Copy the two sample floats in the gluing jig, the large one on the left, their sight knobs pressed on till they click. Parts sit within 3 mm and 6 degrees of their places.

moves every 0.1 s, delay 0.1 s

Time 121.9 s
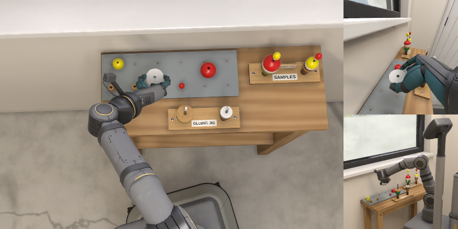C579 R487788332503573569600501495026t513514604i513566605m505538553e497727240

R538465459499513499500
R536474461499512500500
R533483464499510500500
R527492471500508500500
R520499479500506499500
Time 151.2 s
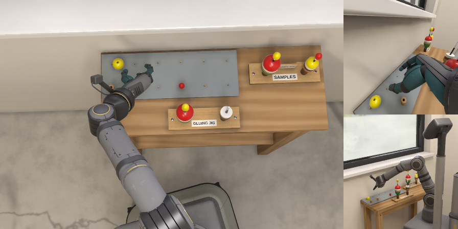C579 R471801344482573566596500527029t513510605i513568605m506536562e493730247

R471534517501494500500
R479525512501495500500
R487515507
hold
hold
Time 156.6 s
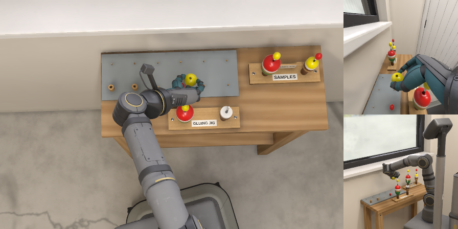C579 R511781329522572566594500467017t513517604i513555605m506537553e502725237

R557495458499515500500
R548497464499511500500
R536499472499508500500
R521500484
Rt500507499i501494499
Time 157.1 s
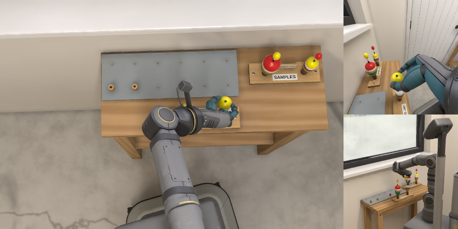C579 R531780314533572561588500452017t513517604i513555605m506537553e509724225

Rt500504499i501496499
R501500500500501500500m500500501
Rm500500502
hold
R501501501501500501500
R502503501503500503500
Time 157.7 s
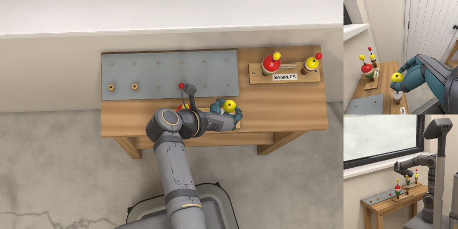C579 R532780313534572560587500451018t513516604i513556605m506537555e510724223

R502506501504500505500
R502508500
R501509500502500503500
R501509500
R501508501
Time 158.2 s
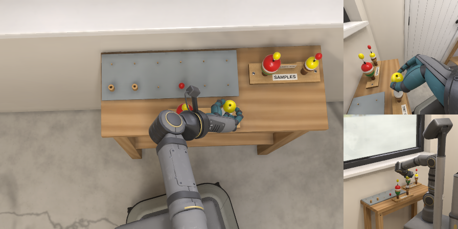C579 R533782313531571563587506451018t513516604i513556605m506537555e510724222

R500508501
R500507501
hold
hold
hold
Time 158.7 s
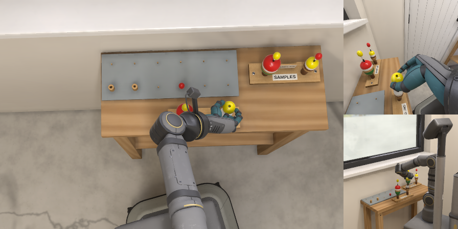C579 R533785313531571563587506451018t513516604i513556605m506537555e510724223

hold
R500509501
R501519501
R501530501
R501535500
R500532500
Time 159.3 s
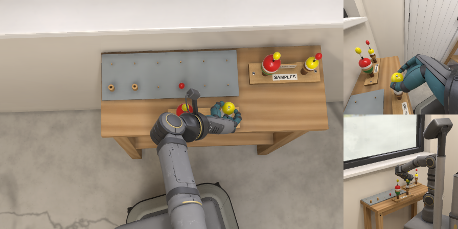C579 R533789313531571563587506451018t513516604i513556605m506537555e509724225

R500524500t500504500i500497500m500500501
R500514501t500501500i500499500
Rt500499500i500501500m500500499
Rt500498500m500500499
Rt500498500i500502500
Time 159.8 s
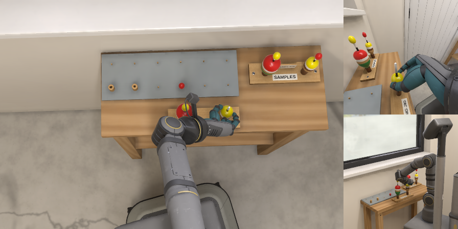C579 R533798313531571563587506451019t513515604i513557605m506537556e507724230

Rt500497500i500503500
Rt500495500i500508500m500500501
Ri500509500m500499504
Rt500498500m500500505
Ri500504500m500500505
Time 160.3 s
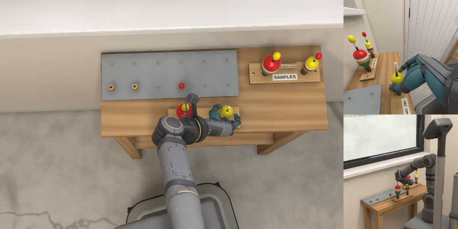C579 R533799313531571563587506451027t513511604i513563605m506537556e507724230

Ri500502500m499500504
hold
hold
Rm500500501
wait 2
R499486499
R498472499499501500500
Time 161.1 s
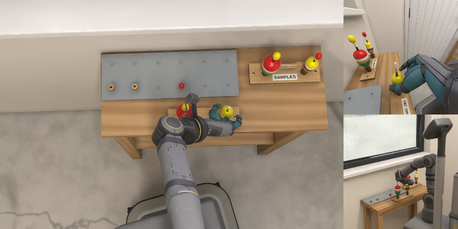C579 R533799313531571563587506451029t513510604i513568605m505537562e507724230

R498460501
R499457504499502500500t500503500i500497500
R498460511499503500500t500505500i500495500
R496465518499503499500t500505500
R490475526499503499500t500505500i500495500
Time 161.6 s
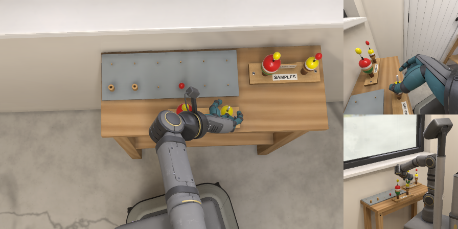C579 R532785314532572562586506449026t513512604i513565605m505537562e509724225

R484483532499504499500t499500500i500499500
R477494536499504499500t500504500i500496500m500500499
R472503538499505499500t500501500i500499500m500500501
R467513537499505499500t500502500i500498500m501500500
R463521535499505499500t500507499i500493499m500500499
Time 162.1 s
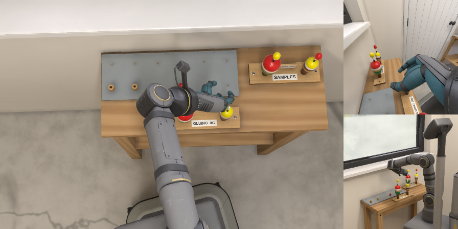C579 R526779325536572559583504444019t513517604i513561605m505537562e504725237

R460528529499505499500t500501500i499500500m500501500
R459534523499505499500i500501500m499500500
R460539515499505500500m500500501
R462543509499505500500
R467546503499506500500e476523525
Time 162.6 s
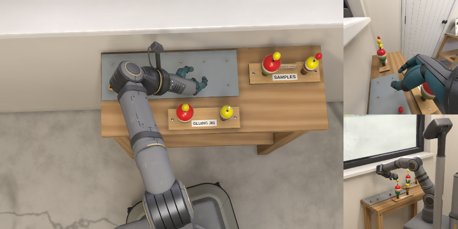C579 R511790336541573555579502438017t513519604i513560605m505537562e494734255

R473546499499506500500
R482544496499506500500
R490539494499506500500
R497531493
R500522493499503500500
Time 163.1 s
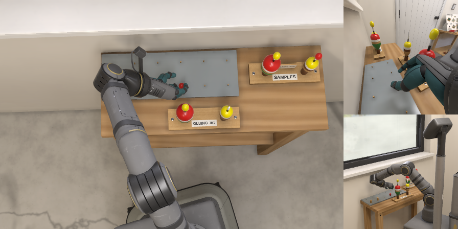C579 R501807336546573550573501432018t513518604i513560605m505537562e486742263

R502512495
R502506497
hold
hold
hold
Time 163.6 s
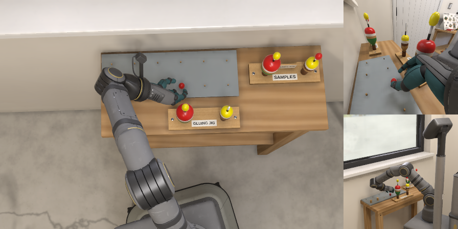C579 R501813334547574548572500430018t513518604i513560605m505537562e485744265

R502504502
R504509504
R505513506
R505513506
R504511504
R504508503
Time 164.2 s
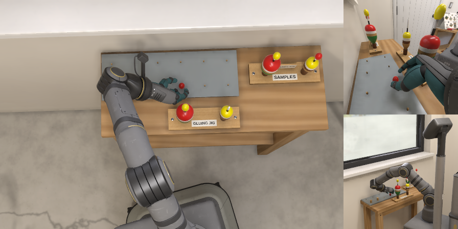C579 R502816335547574548572500430018t513518604i513560605m505537562e485745267

hold
hold
hold
R500500500t500503500i500498500
Rt500506500i500496500
hold
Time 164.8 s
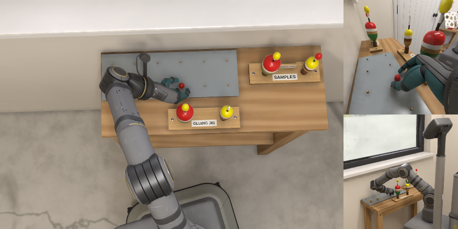C579 R503818336547574548572500430017t513519604i513560605m505537562e485746268

Rt500505500i500496500
Rt500504500i500496500
Rt500504500i500496500
Rt500504500i500496500
Rt500504500i500496500
Rt500501500i500495500
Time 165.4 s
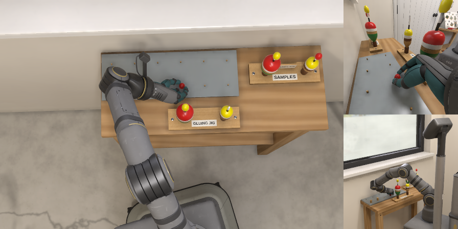C579 R503818336547574548572500430006t513527605i513553605m505537562e485746268

Rt500502499i500498499
Rt500506498i500495498m500500498
Ri501496498m500500497
Rt500508498i501494498
Rm500500497
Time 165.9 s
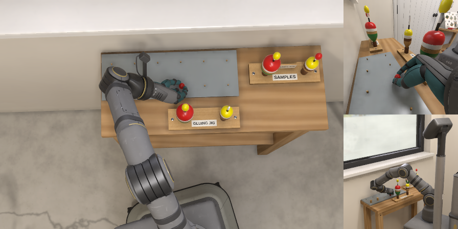C579 R503818336547574548572500430004t513528604i513551605m505537561e485746268

Rm500500497
hold
Rm500500497
hold
Rm500500497
R501493500
R500479500
R500462501501498499500
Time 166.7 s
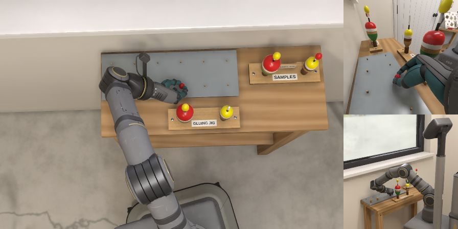C579 R503818336547574548572500430004t513528604i513551605m506537555e485746268

R501448503501494499500
R507441504500490499500
R517437505500487500500
R530439499500485500500
R541443490500484500500
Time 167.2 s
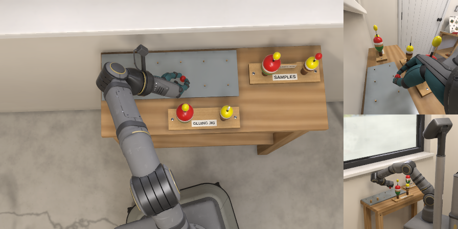C579 R504800337543573552577500436003t512528604i513551605m506537554e489738261

R548452477500483499500
R550461464500483499500
R548471454500484499500
R545479448500486500500
R538487451500488500500
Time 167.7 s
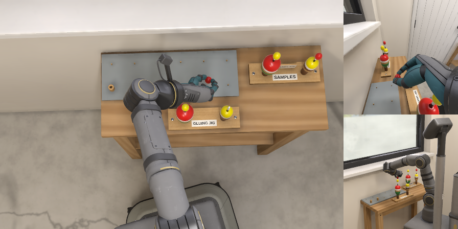C579 R521781329530573561590500456003t512528604i513551605m506537554e503725238

R529493459500492500500
R518497472500495500500
R510499485
R504500494499499500500
hold
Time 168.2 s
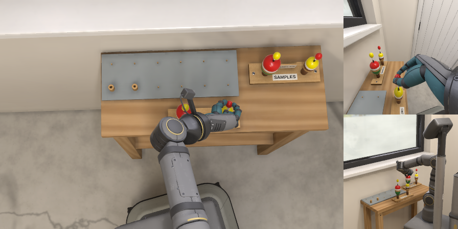C579 R532778313523573565594500467003t512528604i513551605m506537554e512724217

hold
hold
R501502501t502507498
R501505502
R501508502
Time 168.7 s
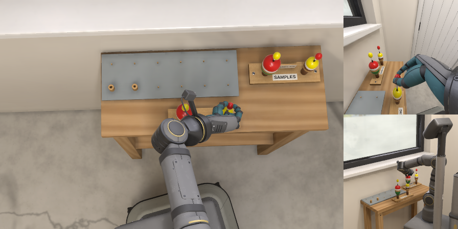C579 R532778313523573564594500467003t513528604i513551605m506537554e512724216

R501509502
R501510501
R501510501
R500510501
R500509501
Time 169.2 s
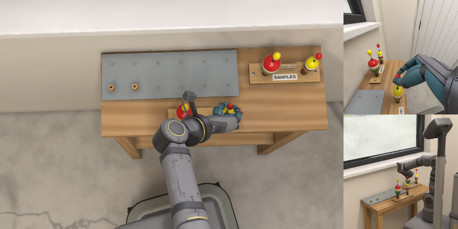C579 R532782313523573564594500467003t513528604i513551605m506537554e512724218

R500506501
hold
hold
hold
R500503500t500509497i501491498
R500505500t502517494i503484494m500500501
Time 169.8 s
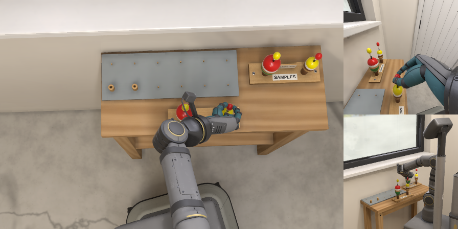C579 R532783313523573564594500467003t513528604i513551605m506537554e511724219

R500508500t503526489i505476489m500501500
R500509501t503526488i505476488m500501499
R500511501
R500512501
Rt499525488
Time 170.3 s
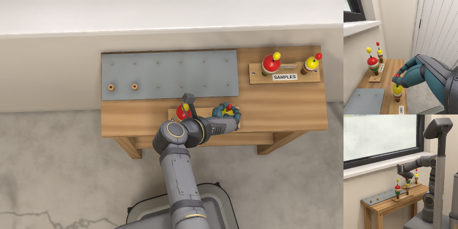C579 R532785313523573565594500467002t516529604i513550605m506538554e511724219

hold
R501505502
R501502502
hold
R501502502
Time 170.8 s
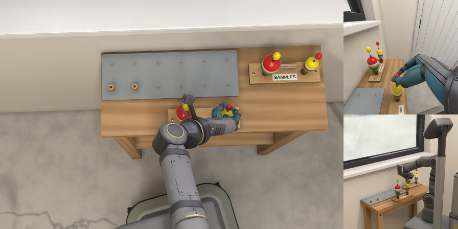C579 R532785313523573565594500467003t518529604i513550604m506538553e511724219

Rt500525488m500500499
hold
hold
R500501502t499521491i503481492
R500499502t499517494i503485495
R500496502t499514495i501487496
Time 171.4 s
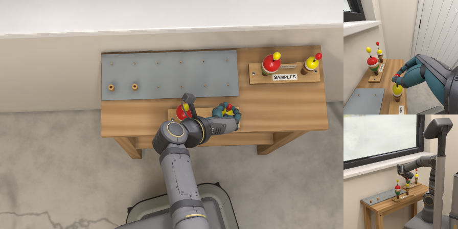C579 R532785313523573565594500467002t517529604i514550604m506538552e511724219

R501493501t500512496i497488495
R501493500t502510497i499488496
Rt503509497i501490496
Ri501491497
Rt502509497i501492497
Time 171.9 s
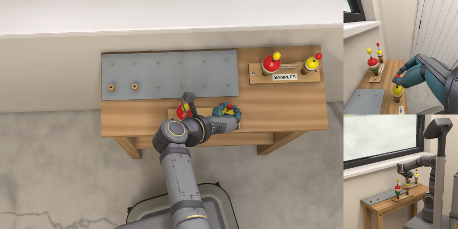C579 R532783313523573564594500467003t515529604i513551605m506538552e512724218

R500500501
Ri501493498
hold
R500501501t502508498
R500503501
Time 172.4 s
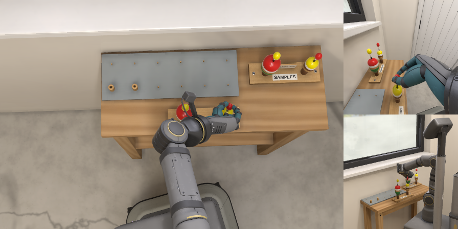C579 R532783313523573564594500467002t516530604i513550605m506538552e512724218

R500506501t501505499i501495499
Rt500502499i500498499
Rt499500500i500501500
Rt499499500i500501500
Rt499498500i500502500
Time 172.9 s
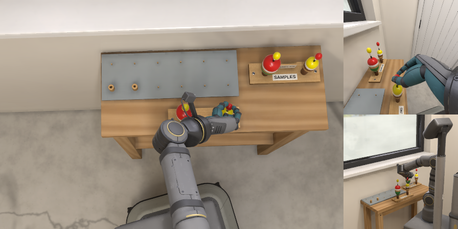C579 R532784313523573564594500467003t517529604i513552605m506538552e511724219

Rt500497500i500503500
Rt499493500i500506500m500500501
Rt498491500i500508500m500500502
Rt497492500m500498506
Rm500498507
Rt498498500m500499506
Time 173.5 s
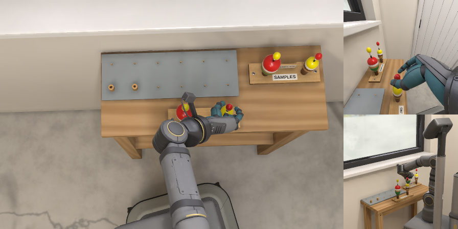C579 R532784313523573564594500467016t515520604i513560605m506537555e511724219

Rm500501505
hold
Rt499500500
hold
hold
R497492491t500494500i500506500
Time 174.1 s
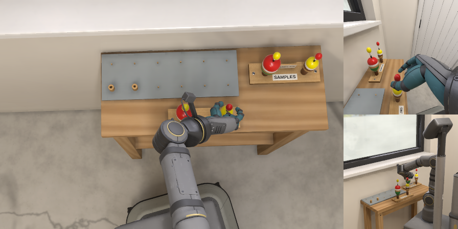C579 R532784313523573564594500467019t513518604i513561605m506537562e511724219

R493483480t500488500i500511500
R489473468t500486500i500514500
R487468460t500489500e521511459
R486466458
R486467460
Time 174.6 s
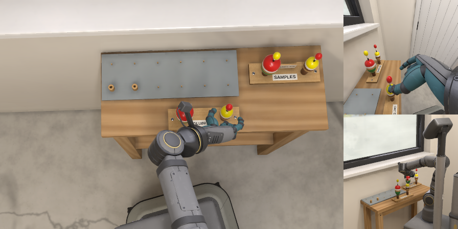C579 R529778305523573565594500467037t513506605i513574605m506537562e515725210

R488472467
R491479476
R495488486
R498494494
hold
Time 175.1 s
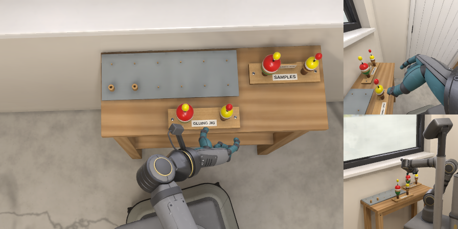C579 R525767293523573565594500467041t513503605i513576605m506537562e521730198

hold
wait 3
R500500502
hold
hold
hold
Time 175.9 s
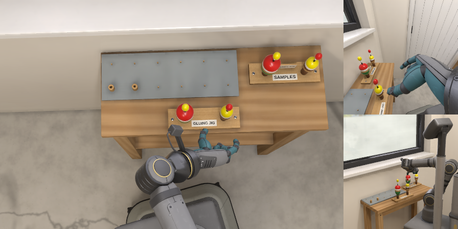C579 R525767292523573564594500467041t513503605i513576605m506537562e521730198

hold
hold
hold
hold
hold
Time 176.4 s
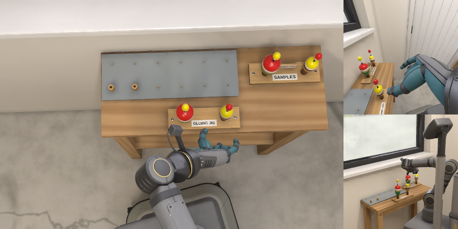C579 R525767292523573564594500467041t513503605i513576605m506537562e521730198

hold
hold
hold
hold
hold
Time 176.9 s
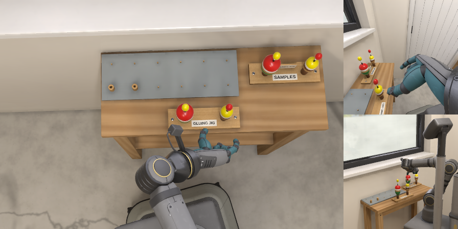C579 R525767292523573564594500467041t513503605i513576605m506537562e521730198

done
